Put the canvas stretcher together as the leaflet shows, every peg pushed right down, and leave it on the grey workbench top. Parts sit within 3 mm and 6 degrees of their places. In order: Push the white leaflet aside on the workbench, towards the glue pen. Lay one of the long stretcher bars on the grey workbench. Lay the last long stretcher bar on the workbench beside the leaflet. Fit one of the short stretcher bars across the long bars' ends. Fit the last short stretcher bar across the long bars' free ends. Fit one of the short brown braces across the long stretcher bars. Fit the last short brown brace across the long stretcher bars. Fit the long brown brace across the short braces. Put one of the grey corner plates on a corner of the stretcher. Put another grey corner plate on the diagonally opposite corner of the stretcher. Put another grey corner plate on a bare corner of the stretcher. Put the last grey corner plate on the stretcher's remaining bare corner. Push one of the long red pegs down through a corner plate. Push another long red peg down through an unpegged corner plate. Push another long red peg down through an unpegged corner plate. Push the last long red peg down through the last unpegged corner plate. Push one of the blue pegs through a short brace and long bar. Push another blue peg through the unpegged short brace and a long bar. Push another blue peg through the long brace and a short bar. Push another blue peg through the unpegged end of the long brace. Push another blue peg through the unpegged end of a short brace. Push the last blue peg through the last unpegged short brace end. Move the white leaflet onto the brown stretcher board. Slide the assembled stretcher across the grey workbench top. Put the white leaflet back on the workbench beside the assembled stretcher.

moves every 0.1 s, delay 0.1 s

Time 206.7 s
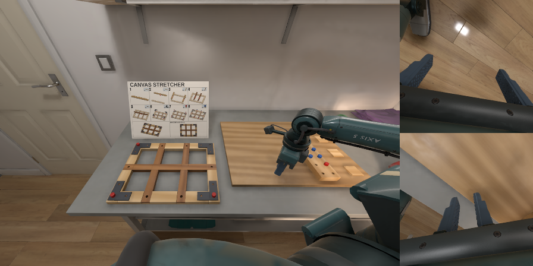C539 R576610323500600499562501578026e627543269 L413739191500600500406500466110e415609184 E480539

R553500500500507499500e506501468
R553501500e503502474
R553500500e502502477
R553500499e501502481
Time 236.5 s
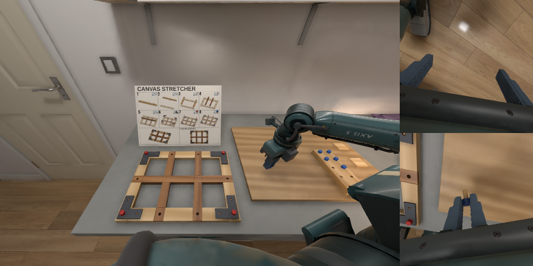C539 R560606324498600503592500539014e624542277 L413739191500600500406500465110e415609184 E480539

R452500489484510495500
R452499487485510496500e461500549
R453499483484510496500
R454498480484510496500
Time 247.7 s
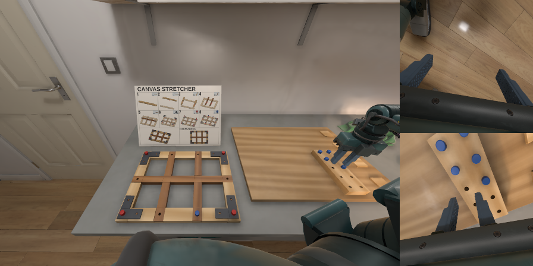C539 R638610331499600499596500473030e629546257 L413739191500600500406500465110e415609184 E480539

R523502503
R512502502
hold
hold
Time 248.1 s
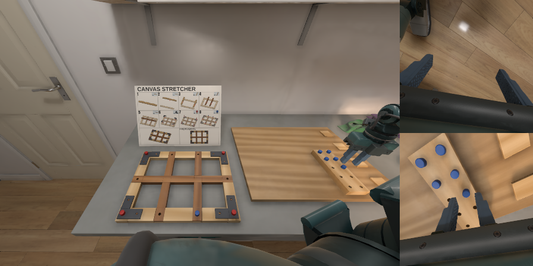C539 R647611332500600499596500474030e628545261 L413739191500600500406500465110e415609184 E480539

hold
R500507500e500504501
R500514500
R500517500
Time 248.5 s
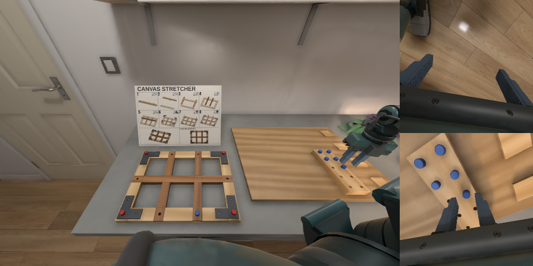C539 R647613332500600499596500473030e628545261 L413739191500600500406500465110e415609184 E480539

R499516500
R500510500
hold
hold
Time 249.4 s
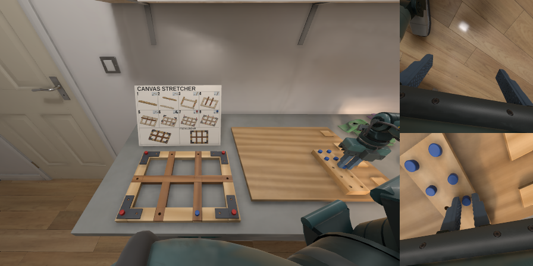C539 R646618332500600500596500473015e628546262 L413739191500600500406500465110e415609184 E480539

hold
hold
R499493500
R498480500
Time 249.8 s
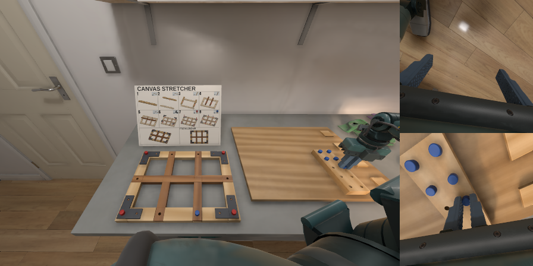C539 R646618332500600499596500474013e628546262 L413739191500600500406500465110e415609184 E480539

R487475498
R467479497
R453487496e501503489
R447494495e501503491
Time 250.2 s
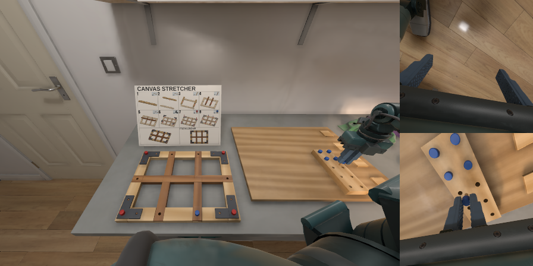C539 R637609332500600500596499474013e629545258 L413739191500600500406500465110e415609184 E480539

R446498494e500503497
R444500494
R444500495
R445500495
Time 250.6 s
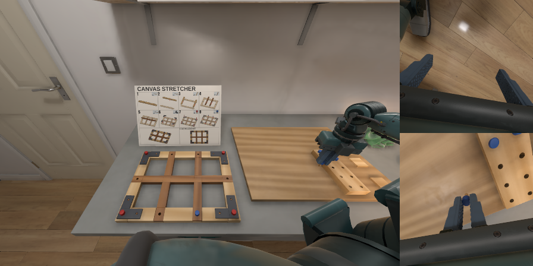C539 R614608329501600500596499473013e629546256 L413739191500600500406500465110e415609184 E480539

R444500495
R445501494
R445500494
R446500495
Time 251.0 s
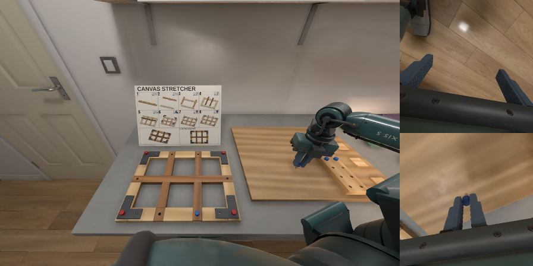C539 R590608327501600499596499473013e628545262 L413739191500600500406500465110e415609184 E480539

R445500495
R446500494
R445500494
R445500495
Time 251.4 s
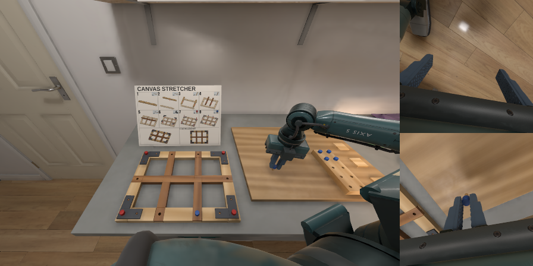C539 R566608325501600499596499474013e624543276 L413739191500600500406500465110e415609184 E480539

R445500494e476493543
R446500492500500501500e472491543 Le500500500
R446500490e466491543
R448500487
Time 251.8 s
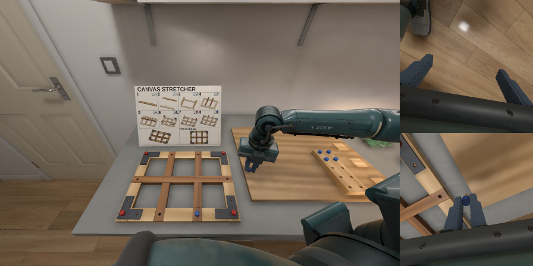C539 R543608322500600499596499474013e614540295 L413739191500600500406500465110e415609185 E480539

R448499485
R448500483
R449500481
R450500479e449497528
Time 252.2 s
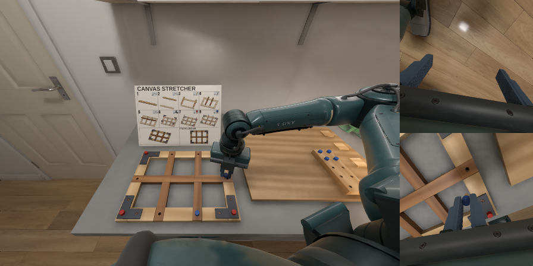C539 R523607316501600499596499474013e596538312 L413739191500600500406500465110e415609183 E480539

R450500478e446497525 Le500500501
R450500478e443499520
R450500478e444501516
R450500477e441502510
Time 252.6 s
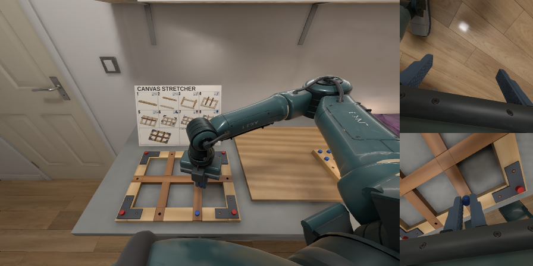C539 R499608306501600499596499473013e573537323 L413739191500600500406500465110e415609184 E480539

R450501478e444503506
R450503477e443505501
R453508479e447507497
R461516482
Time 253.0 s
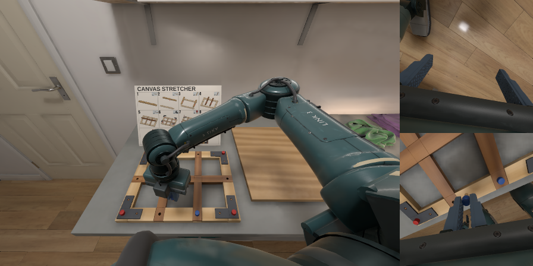C539 R477609296501600499596499474013e547539326 L413739191500600500406500465110e415609184 E480539

R473521488
R487523495
R496518499
R500508500
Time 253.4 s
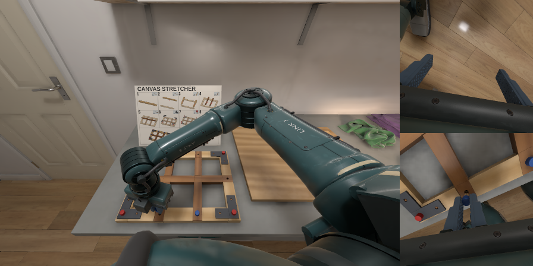C539 R467618292501600499596499473013e533544324 L413739191500600500406500465110e415609184 E480539

hold
hold
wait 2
R500502500
R500504500
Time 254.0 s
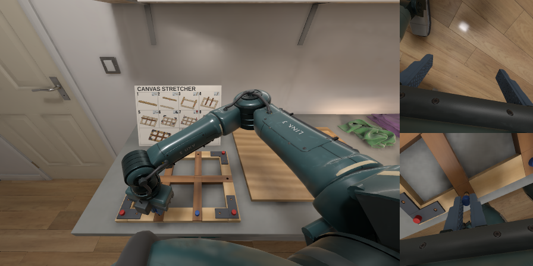C539 R467618292500600499596499474013e533546324 L413739191500600500406500465110e415609184 E480539

R500505500
R500505500
R500506500
R500508500
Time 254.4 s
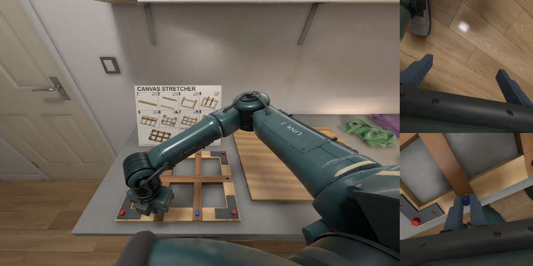C539 R467621292500600499596499474013e533547324 L413739191500600500406500465110e415609184 E480539

R500509500
R500509500
R500506500
hold
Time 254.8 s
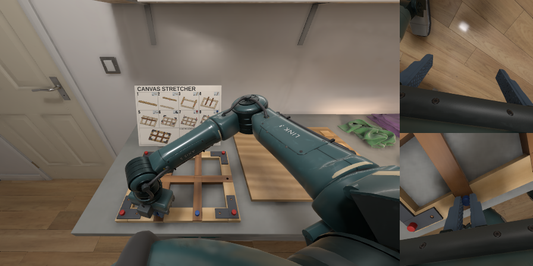C539 R467624292500600499596499474013e533549323 L413739191500600500406500465110e415609184 E480539

hold
R500502500500500500517
hold
hold
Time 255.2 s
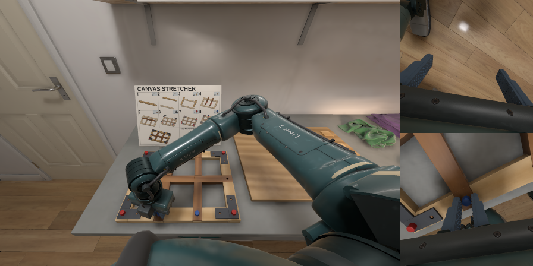C539 R467625292500600499596500474023e533549323 L413739191500600500406500465110e415609184 E480539

hold
R501492500
R501479500
R509471505
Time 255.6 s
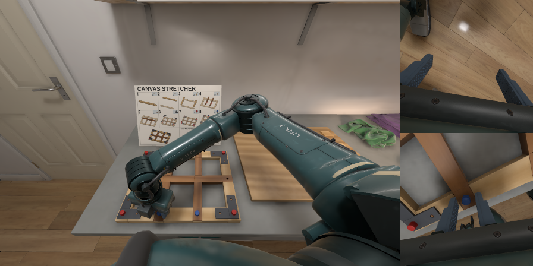C539 R468622292500600499596500474030e533549323 L413739191500600500406500465110e415609184 E480539

R524470512
R537475518
R545486520
R548494522e557491501
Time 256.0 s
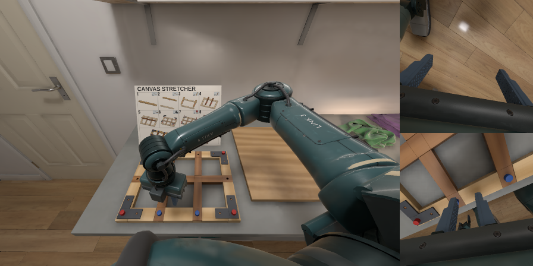C539 R479611297500600500596500473030e544541326 L413739191500600500406500465110e415609184 E480539

R550498523e558493496
R551500524e559496491
R550501523e556498486
R550501523
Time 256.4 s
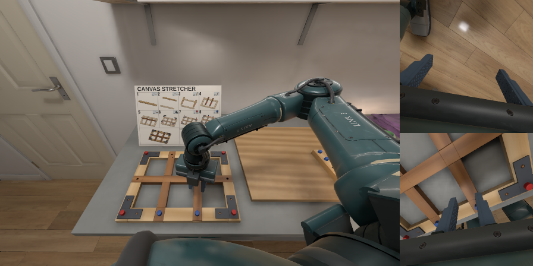C539 R501610307500600499596500473030e569539324 L413739191500600500406500465110e415609184 E480539

R550500523
R550500521
R551500520
R551500518
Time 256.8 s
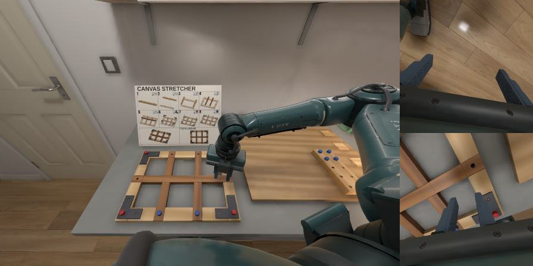C539 R523610316500600499596500474030e593539314 L413739191500600500406500465110e415609184 E480539

R552500517
R553500516
R553500514
R553500513
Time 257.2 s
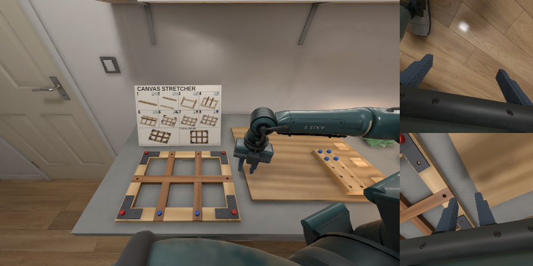C539 R545610323499600499596500474030e612541298 L413739191500600500406500465110e415609184 E480539

R553500512
R554501511
R553501511
R554500512
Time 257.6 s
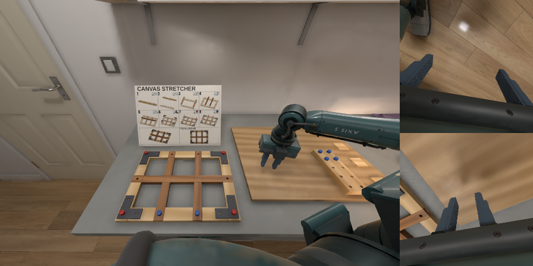C539 R568610328499600499596501474030e622543281 L413739191500600500406500465110e415609184 E480539

R553500512
R554500512e506504479
R553500512500500499500e504505483
R553500512e502505488
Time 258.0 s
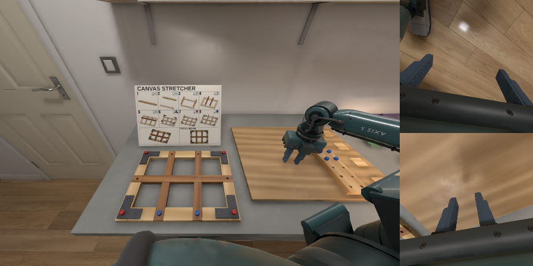C539 R591610333499600499596501474030e627543269 L413738191500600500406500465110e415608183 E480539

R554500512
R554500511
R553500511
R552500512
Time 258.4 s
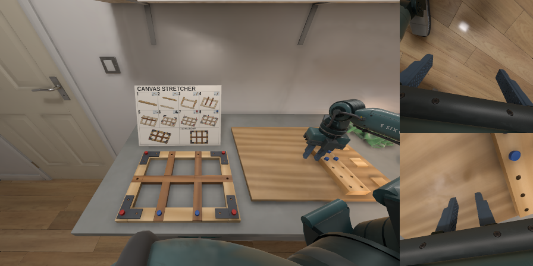C539 R615610338499600499596500473030e627545265 L413739191500600500406500465110e415609184 E480539

R547500511
R539500509
R529501507
R517502505
